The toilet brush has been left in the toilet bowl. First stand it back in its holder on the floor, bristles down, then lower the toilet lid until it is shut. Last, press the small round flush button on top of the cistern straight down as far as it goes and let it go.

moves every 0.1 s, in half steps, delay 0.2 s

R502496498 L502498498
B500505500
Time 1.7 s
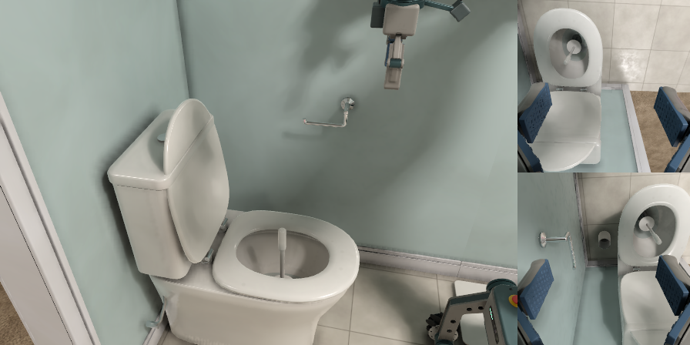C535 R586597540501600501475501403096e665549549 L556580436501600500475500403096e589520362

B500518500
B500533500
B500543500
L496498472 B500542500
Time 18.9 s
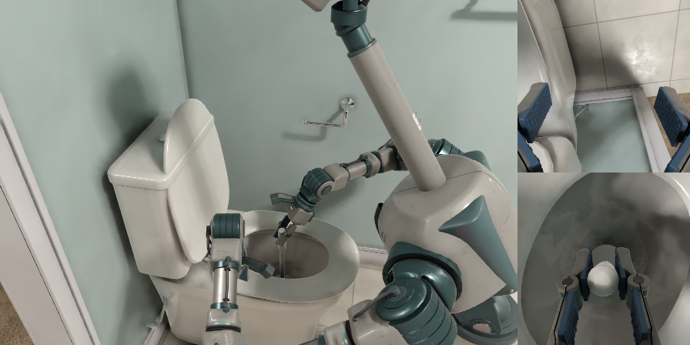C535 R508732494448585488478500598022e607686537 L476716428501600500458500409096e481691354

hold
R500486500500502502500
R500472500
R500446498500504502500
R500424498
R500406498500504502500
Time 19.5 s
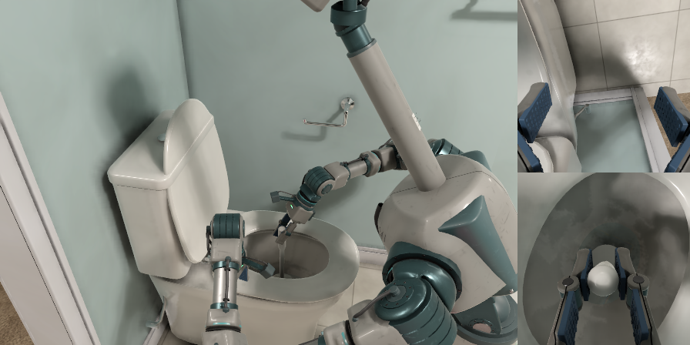C535 R508729494448584489479500598022e607685538 L476716428501600500458500409096e481691354

R498396500501506504500
R498392500501508504500
R498390498501506504500
R498388498501506504500
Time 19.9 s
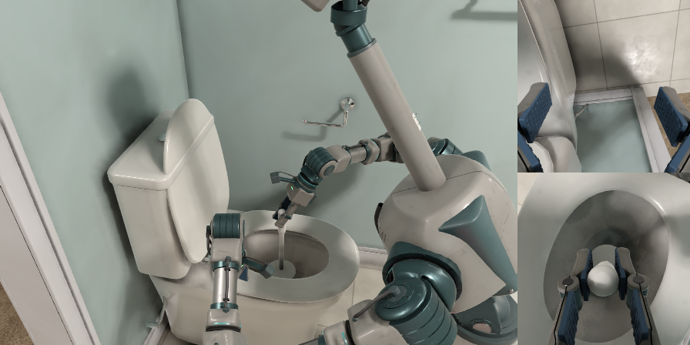C535 R507708495446584491484500599022e602678541 L476716428501600500458500409096e481691354

R498390498499506504500
R498390498499506504500
R498390498501506504500
R498390500501508504500
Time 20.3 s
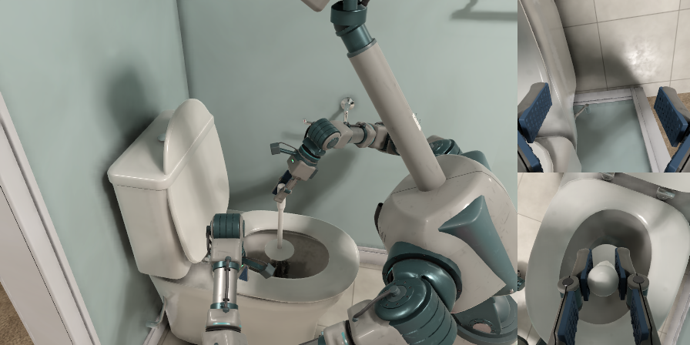C535 R507685495444583493489500599022e593671543 L476716428501600500458500409096e481691354

R497390506501510504500
R497392519501512504500
R495400535501514504500e480442505
R494418559501520504500e507444509
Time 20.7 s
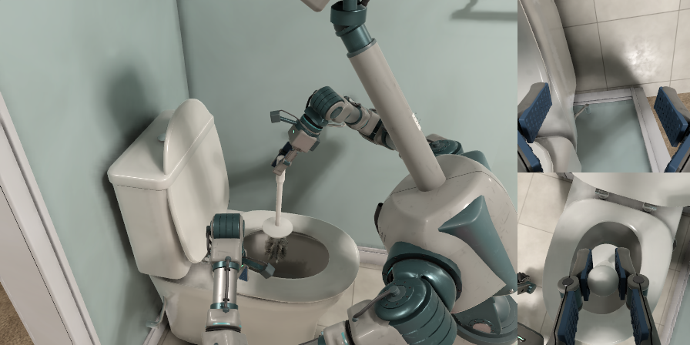C535 R506661496443582497495500600022e583660543 L476716428501600500458500409096e481691354

R495436579501524504500e528450510
R495458594500528502500e534468509
R494476602500528502500e529486506
R493488606500528502500
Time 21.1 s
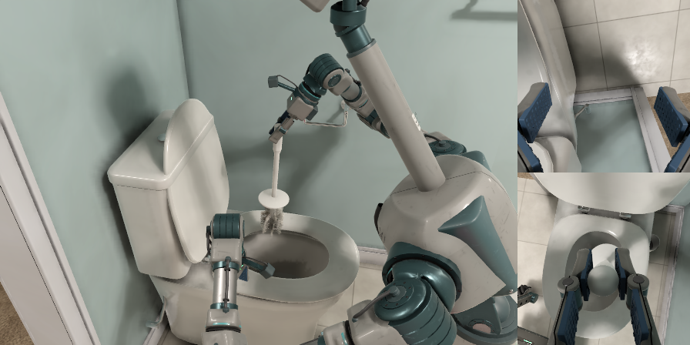C535 R505646511442581506511500599022e587649545 L476716428501600500458500409096e481691354

R493494606500528500500
R492498604500528500500
R492504604500528500500
R494518600500528500500
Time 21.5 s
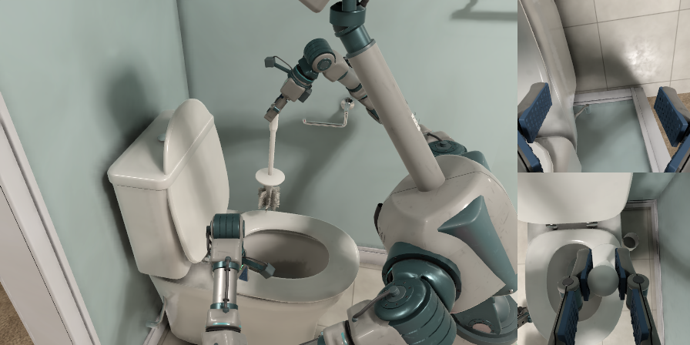C535 R503644535445581518531501595022e592649546 L476716428501600500458500409096e481691354

R493536594502526500500
R493558578502520500500
R492578560500514498500
R493594537500508498500
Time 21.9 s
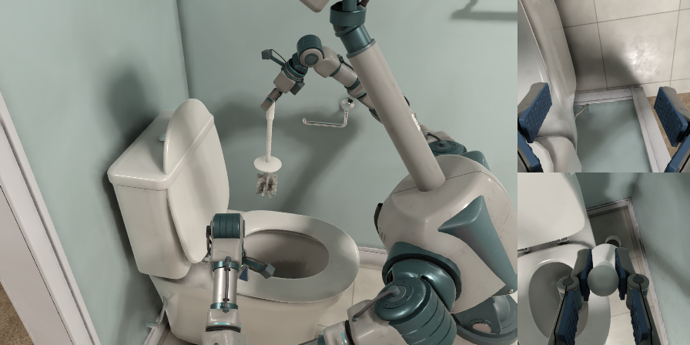C535 R501650556449581528549500587022e595651546 L476716428501600500458500409096e481691354

R494602517500504498500
R497604505e520530497
R496604499499498496500e514528496
R496602499e507530495
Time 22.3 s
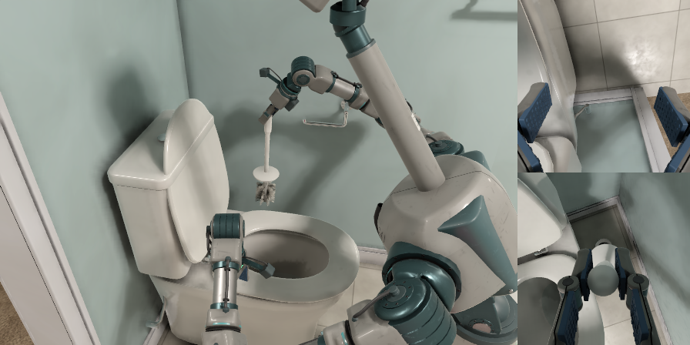C535 R500671564451582531554501584022e601658546 L476716428501600500458500409096e481691354

R496604499497498496500e505530495
R498602498497498496500e499534494
R498598498e495536493
R496588499500498498500e493530493
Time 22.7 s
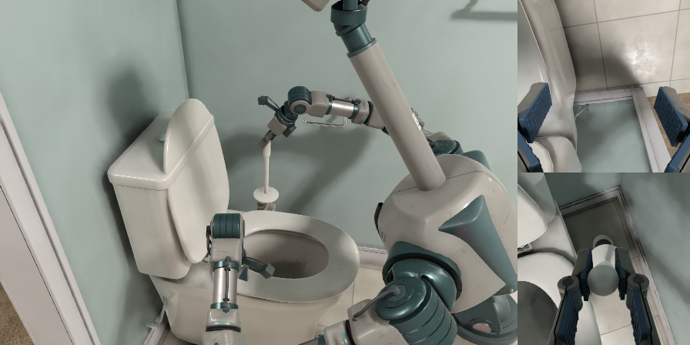C535 R499695565453583529553500585022e604664545 L476717428501600500458500409096e481692354

R498574498e489528493
R499552496
R502528498500500498500
R502508498
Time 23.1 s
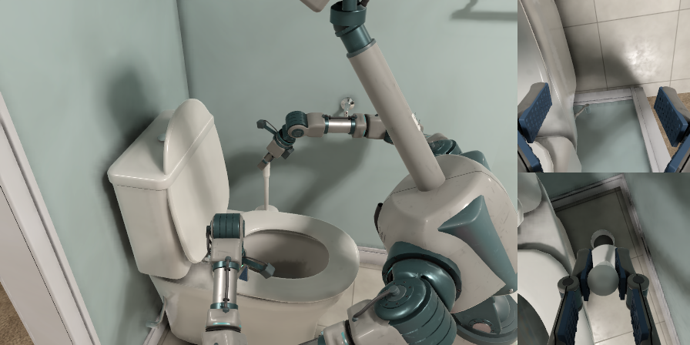C535 R498714564453584528552500586022e604669544 L476717428501600500458500409096e481692354

hold
hold
hold
hold
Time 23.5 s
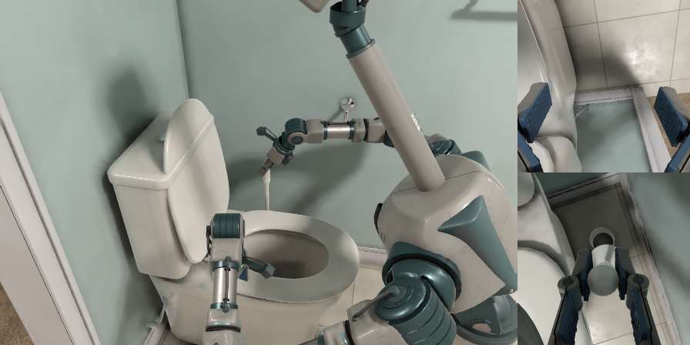C535 R498717564454584528551500586022e603670544 L476716428501600500458500409096e481692354

hold
R500492498
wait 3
R492498503
R479504509498502500500
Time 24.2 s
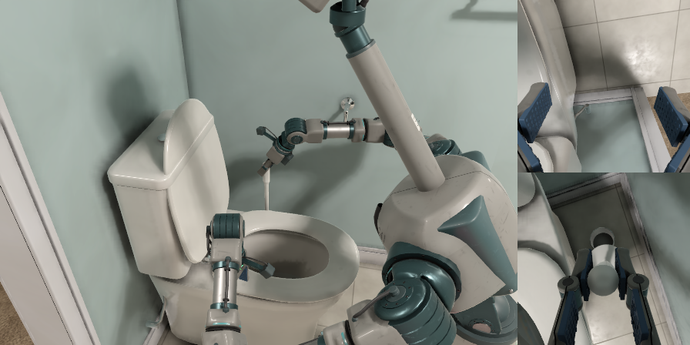C535 R498717564454584528551500586022e603670544 L476716428501600500458500409096e481692354

R462512515498506500500
R450516521500508502500
R445520524500508502500
R447524524500506502500
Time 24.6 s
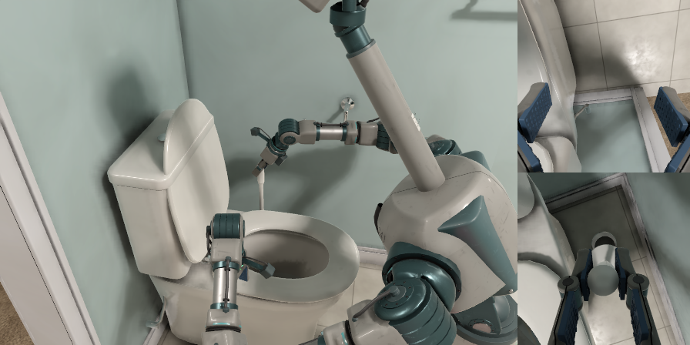C535 R490720568454584529554501584022e595673542 L476716428501600500458500409096e481692354

R458532516500506502500
R473538510
R488542504
R498542500
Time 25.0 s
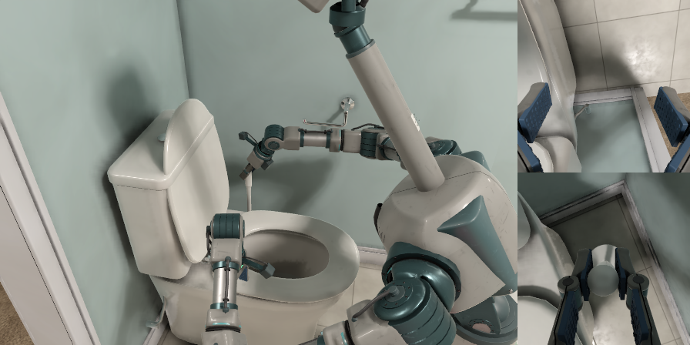C535 R481728572455584530558502582022e584678539 L476716428501600500458500409096e481692354

R502548498
R502554500
R502558498
R502560498
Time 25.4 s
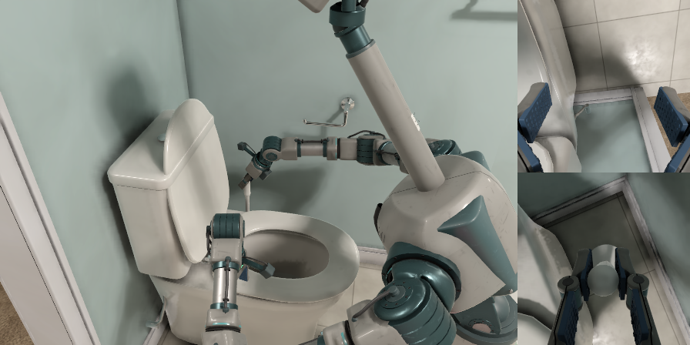C535 R480740573454584530557502582022e582682536 L476716428501600500458500409096e481692354

R502560498
R502560498
R501558496
R502548498
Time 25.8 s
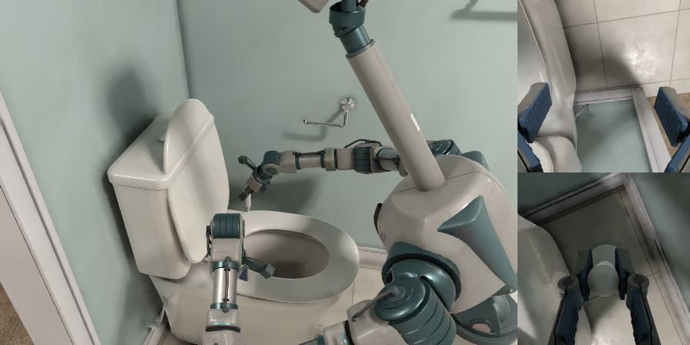C535 R480755573454584530557502582022e579688532 L476716428501600500458500409096e481692354

R504534497
R502516498
R502502498
hold
